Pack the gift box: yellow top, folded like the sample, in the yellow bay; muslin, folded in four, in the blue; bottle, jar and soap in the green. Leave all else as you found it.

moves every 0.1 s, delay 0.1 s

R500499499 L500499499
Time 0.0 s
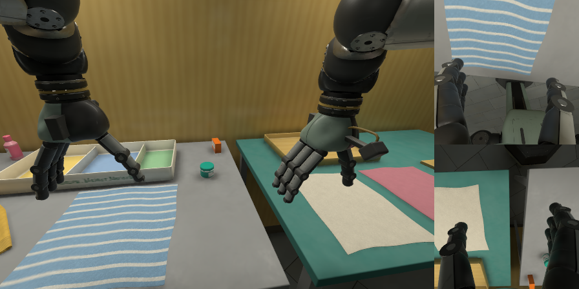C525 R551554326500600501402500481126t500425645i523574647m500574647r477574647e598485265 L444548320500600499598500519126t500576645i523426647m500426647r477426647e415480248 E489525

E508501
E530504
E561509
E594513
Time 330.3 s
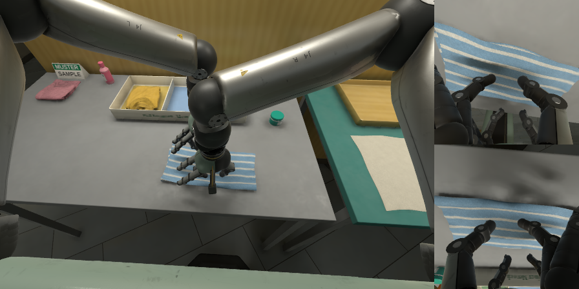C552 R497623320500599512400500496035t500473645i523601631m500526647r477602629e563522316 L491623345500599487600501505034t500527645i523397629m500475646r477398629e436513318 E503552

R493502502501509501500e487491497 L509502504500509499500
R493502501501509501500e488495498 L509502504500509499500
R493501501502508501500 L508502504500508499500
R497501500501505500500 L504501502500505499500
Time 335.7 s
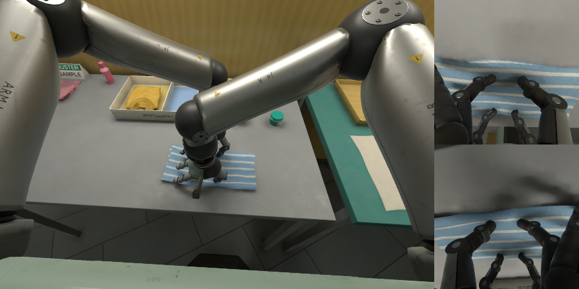C552 R493633322503599514401501513032t500474645i523601631m500524646r477602629e555526317 L496634346498599486599500487032t500525645i523397629m500476646r477398629e443520322 E503552

R502503499500500500500t500505500m500495500 Lt500496500m500504500
Rt500505500m500495500 L500503499t500496500m500504500
L500503499t500496500m500504500
Rt500505500m500496500 Lt500496501
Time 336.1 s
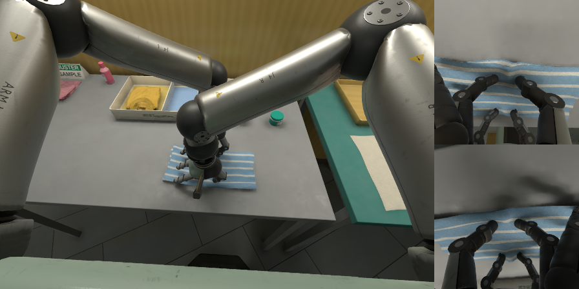C552 R493633322502599514401500513023t500477645i523600631m500519646r477602629e555526318 L496634346499599486599500487024t500522644i523397629m500480646r477398629e443520322 E503552

R500502500t500505500m500496500 Lt500496501m500503501
Rt500505500m500495500 Lt500496501m500503501
Rt500505500m500495500 Lt500495500m500504500
Rt500505500m500495500 L499503499t500494500m500505500
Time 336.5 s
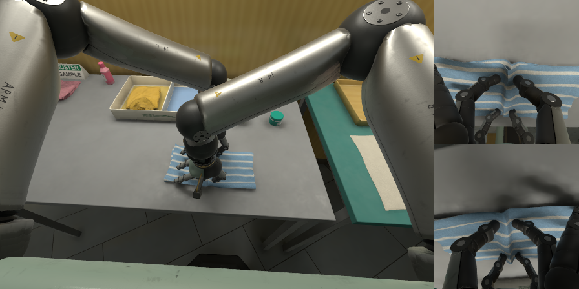C552 R493633322503599514401501513016t500480645i523600631m500514647r477602629e555526318 L496634346499599486599499487017t500519645i523397629m500483647r477398629e442520322 E503552

Rt500506500m500495500 Lt500494500m500505500
Rt500506500m500495500 Lt500495500m500504500
R499503499t500506500m500495500 L498502499t500495500m500505500
Rt500506500m500495500 Lt500495500m500504500
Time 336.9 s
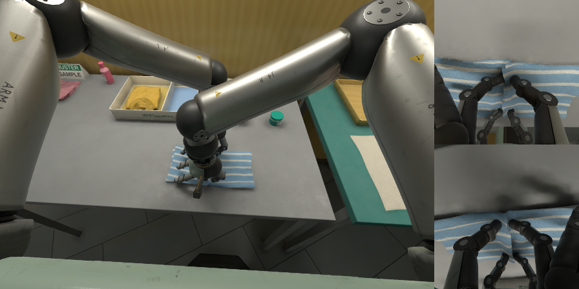C552 R493633322503599514401501513007t500484645i523600631m500509647r477602629e554526318 L496634346499599486599499487007t500513645i523397629m500488646r477398629e443520322 E503552

R499502499t500506500m500494500 L498503499t500495500m500504500
Rt500507500m500494500 Lt500495500m500505500
Rt500507499m500494499 Lt500499500
Rt500508499m500495499 Lt500498499m500502499
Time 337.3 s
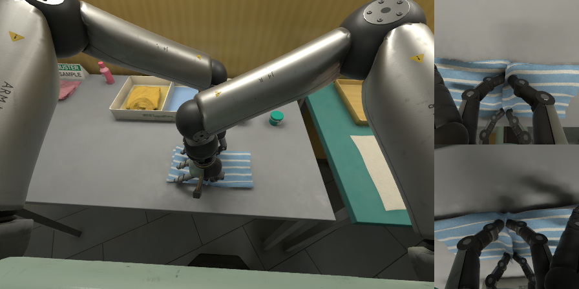C552 R493633322503599514401501513000t500487646i523600631m500505648r477602629e554526318 L496634346499599487599499487002t500511646i523397629m500491647r477398629e442520322 E503552

Rt500508496i500502498m500490495r500499501 Lt500488495i500502501m500516493r500502502
Rt500518491i500499500m500476486r500496504 Lt500479490i500505504m500528484r500505504
R500503499499500501500t500526485i500496503m500464475r500494505 Lt500473485i500506505m500535476r500506505
R500503499499500503500t500528484i500494504m500462473r500494505 Lt500474485i500506505r500506505
R499502498i500495503r500494505 L498502500500500500500i500506505m500535477r500506505
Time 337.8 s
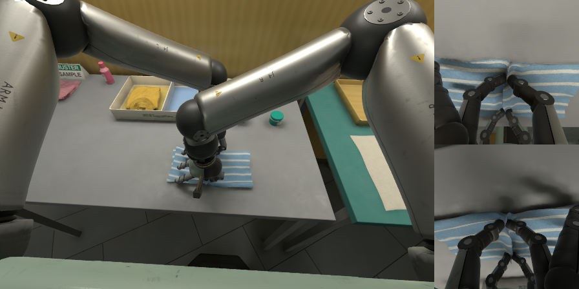C552 R494633322502599514401500513000t500488646i523595636m500505647r477598633e556526318 L496634346499599486599499487000t500509645i523402633m500492646r477402633e443520322 E503552

R499501498i500497502r500494505 L498501500i500507505r500507505
R499499498r500493505 L498499499i500507505r500507504
R499496498i500501499 L499496499i500507504r500507504
R500493499 L500493499i500506504r500507504
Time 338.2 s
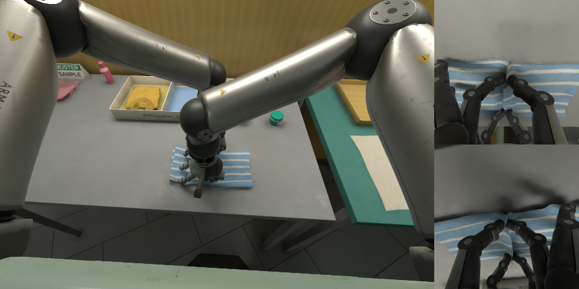C552 R493633321500599513401499513000t500488646i523587641m500505647r477591639e557526317 L496633346499599486599499487000t500509645i523410639m500492646r477411639e442519321 E503552

R501490499t500523488i500502499m500468480r500496503 L500489499t500480489i500506503m500528483r500507504
R501488498t500517492i500502499m500477487r500494503 L500487498t500485493i500506503m500520490r500507504
R500487499t500515493i500503498m500479489r500496502 L501486499t500487494i500504502m500517492r500507503
R500485500 L501485499i500504502r500506503
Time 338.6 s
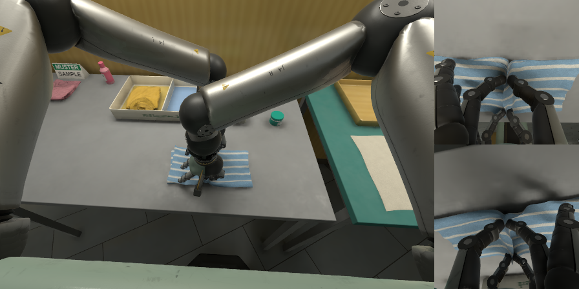C552 R493628321500599513401498513000t500488646i523587642m500505647r477585642e558523316 L496629346499599486599499487000t500509645i523418643m500492646r477419643e441516320 E503552

R501485499r500497501 L500485499
R501489499 L500489499499500500500r500501501
R500495499i500503498r500496502 L500494499
Rr500496502 Li500501500
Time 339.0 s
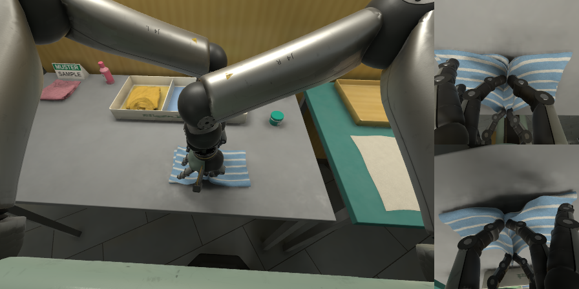C552 R494623322500599513401498513000t500488646i523585642m500505647r477581644e559520316 L496624346499599486599499487000t500509645i523421645m500492646r477423646e441514319 E503552

hold
Li500501500
hold
R500498498 L501498499
R500491498500499500500 L501491499
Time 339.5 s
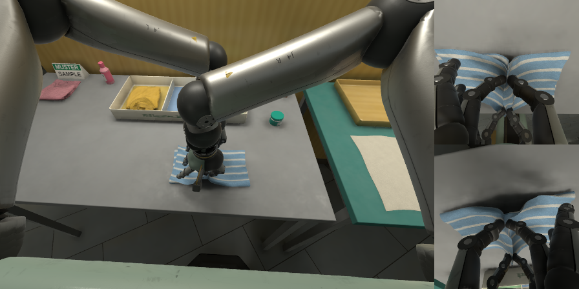C552 R493623321500599513401498513000t500488646i523586642m500505647r477578645e559520315 L496623346499599486599499487000t500509645i523422645m500492646r477422646e441514319 E503552

R500482499 L500482499501499500500
R500478499501499500500e504485494 L500478499
R500477498501499500500e504484493 L500477499500499500500
R500476499501499500500e504484493 L500476498500499500500
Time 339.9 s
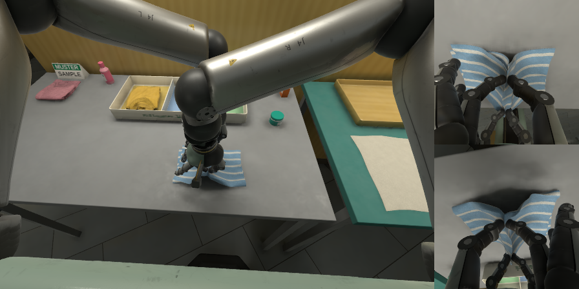C552 R493614321500599514401498511000t500488646i523586642m500505647r477578645e560514313 L496615346499599486599499488000t500509645i523422645m500492646r477422646e439509317 E503552

R501477500500499500500e503480491 L501476499500499500500
R500475499e502475488 L501475499500499500500
R500474498e503479488 L500474499
R500472498e504483490 L500472498
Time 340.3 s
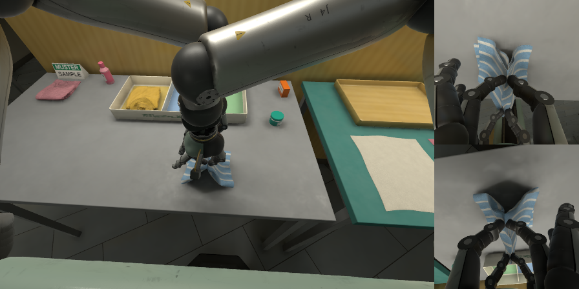C552 R493604321499599514401498510000t500488646i523586642m500505647r477578645e562505308 L496604346500599486599499490000t500509645i523422645m500492646r477422646e438503313 E503552

R501471499500499500500e506486491 L499471499500499500500
R503470500500495500500e508485490 L498469500500496500500
R504470501500491500500 L496470500500492500500
R504474502500489500500 L495473500500489500500
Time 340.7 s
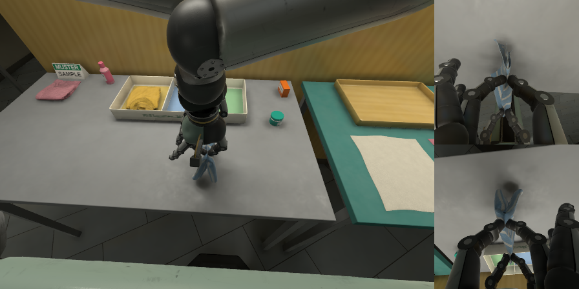C552 R494591322498599514400498503000t500488646i523586642m500505647r477578645e565498304 L495592346501599487600499496000t500509645i523422645m500492646r477422646e437497309 E503552

R504481502500488500500 L494479501500488500500
R505486503500487500500 L492486501499487500500
R506490503500487500500 L492491501500486500500
R506492503500486500500 L493492500500485500500
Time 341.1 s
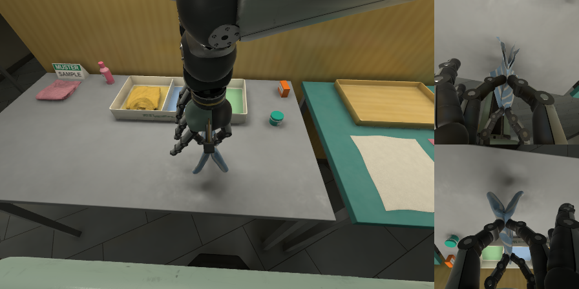C552 R496585323496599514401498484000t500488646i523586642m500505647r477578645e570495301 L492585347503599487599499516000t500509645i523422645m500492646r477422646e432495307 E503552

R505492503500485500500 L493492500500485500500
R505493504500485500500 L492492500500485500500
R505494505500485500500e507497495 L492493499500485500500
R505494506501484500500 L492494499500485500500
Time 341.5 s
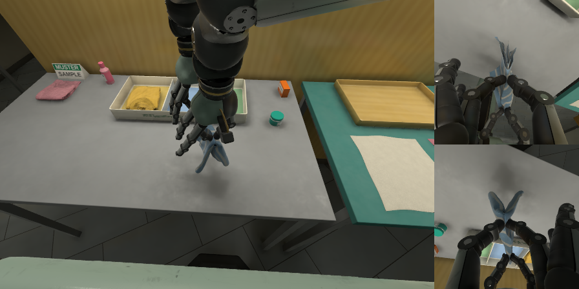C552 R498582325493599512408498462000t500488646i523586642m500505647r477578645e574494299 L489582348506599488592499538000t500509645i523422645m500492646r477422646e427496306 E503552

R505494506501484500500 L492495499500485500500
R505495506500485500500 L492495499500484500500
R504496507500485500500 L492496498500484500500
R504496507500485500500 L492496498500485500500
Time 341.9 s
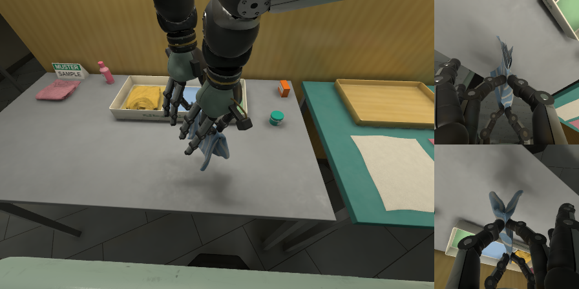C552 R500580329490599511419498441000t500488646i523586642m500504647r477578645e577493298 L485580348509599490581499559000t500509645i523422645m500492646r477422646e421497306 E503552

R504496507500484500500 L493496498500485500500
R503497507500485500500 L494497497500485500500
R503497508501485500500 L494497497500485500500e490501497
R503497508500486500500 L494497496500485500500e492496494
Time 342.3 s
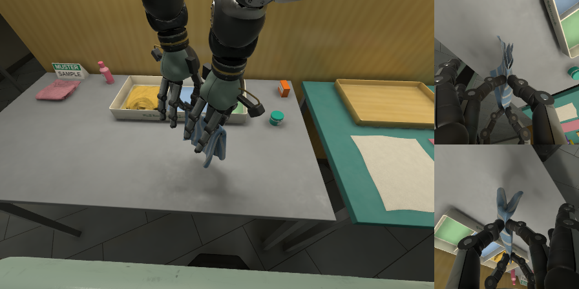C552 R502578332488599508435499424000t500488646i523586642m500504647r477578645e578493297 L482579347511599492565499576000t500509645i523422645m500492646r477422646e416498305 E503552

R502497507500486500500 L495497496500486500500e494494493
R502498506501487500500 L496498497500487500500e494497495
R503498506500487500500 L496497497500487500500
R502498507500488500500 L496498497500488500500
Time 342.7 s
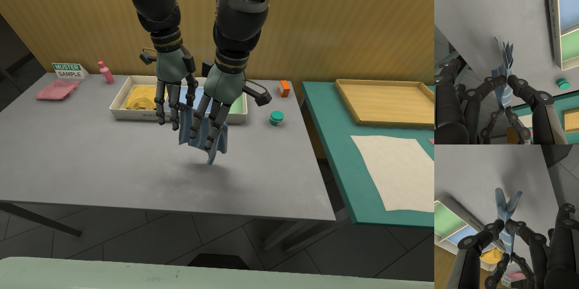C552 R503578336487599506452499412000t500488646i523586642m500504647r477578645e578493297 L480578346512599495548499588000t500509645i523422645m500492646r477422646e412496302 E503552

R501498507500488500500 L497498497500488500500
R500498506500489500500 L498498496500489500500
R500498506500489501500 L498498496500490500500
R501499506501490500500 L498499496500490500500
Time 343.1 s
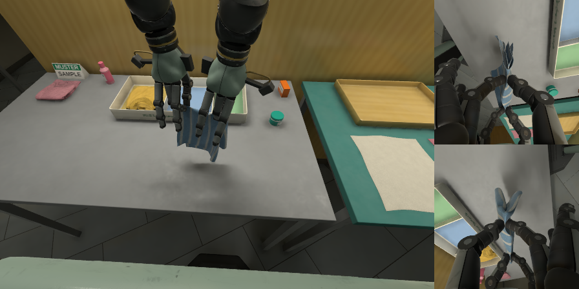C552 R503577339486599503468498405000t500488646i523586642m500504647r477578645e577492297 L479577345513599497533499594000t500509645i523422645m500492646r477422646e409497301 E503552

R501499505501491500500 L498499497500490500500
R500498505500491500500 L498498497500491500500
R500498505500491500500 L498498496500491500500
R500499504500492500500 L499499496500492500500
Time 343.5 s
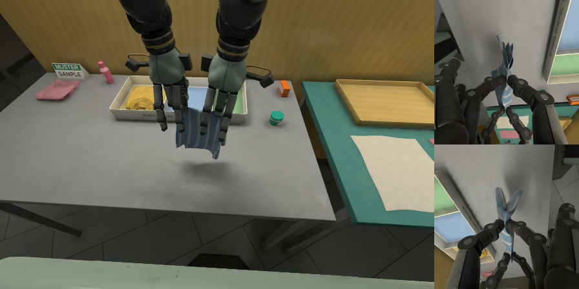C552 R503577342486599501482499402000t500488646i523586642m500504647r477578645e575492297 L478577344514599499519499598000t500509645i523422645m500492646r477422646e407498301 E503552

R500499504500492500500 L499499497500492500500
R501499504500492500500 L499498497500492500500
R501498504500493500500 L499498497500493500500
L500499498500496500500
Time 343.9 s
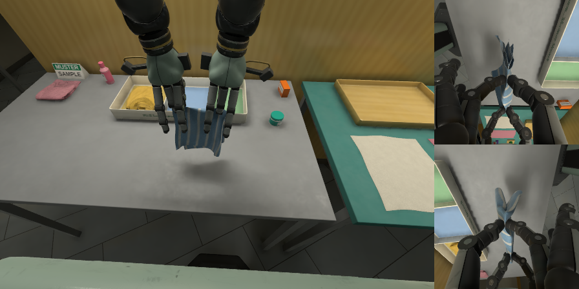C552 R503577344486599499493499400000t500488646i523586642m500504647r477578645e573492297 L477577344514599500507499600000t500509645i523422645m500492646r477422646e405499300 E503552

R501499500501499501500
hold
R501499499500500500500
hold
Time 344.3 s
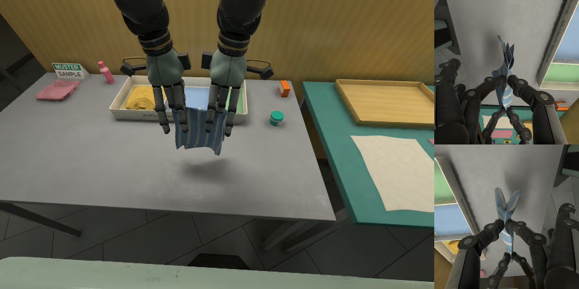C552 R503576344486599500494499400000t500488646i523586642m500504647r477578645e574492298 L477577344514599500506499600000t500509645i523422645m500492646r477422646e405499300 E503552

hold
hold
hold
hold
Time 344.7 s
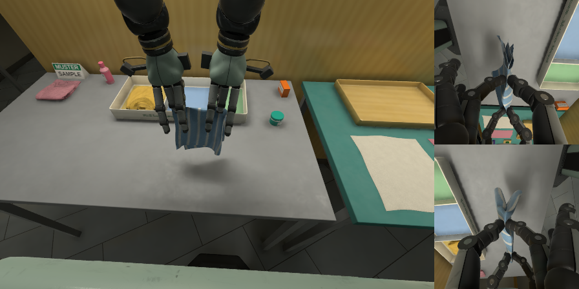C552 R503576344486599500494499400000t500488646i523586642m500504647r477578645e573492297 L477577344514599500506499600000t500509645i523422645m500492646r477422646e405499300 E503552

hold
hold
hold
R500500499 L499499499
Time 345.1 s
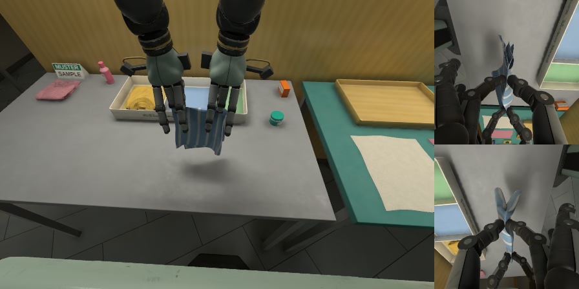C552 R503576344486599500494499400000t500488646i523586642m500504647r477578645e573492297 L477577344514599500506499600000t500509645i523422645m500492646r477422646e405499300 E503552

R496502503 L495501503
R491504508 L491503508
R488505512 L488505512
R486505514 L487505514501499500500
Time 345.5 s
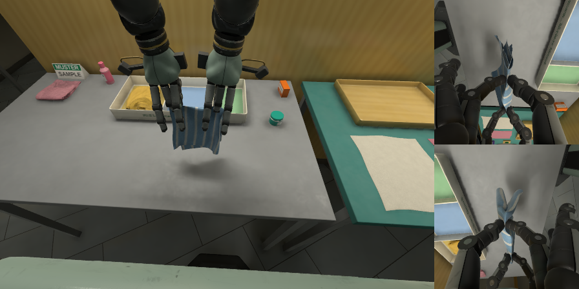C552 R499578348486599500494499400000t500488646i523586642m500504647r477578645e569493300 L474578347514599500506499600000t500509645i523422645m500492646r477422646e404500301 E503552

R485506515 L485506516e498503501
R484507517 L483506517e499503502
R482508519500500500500 L482507519e500504503
R481509520 L481509520
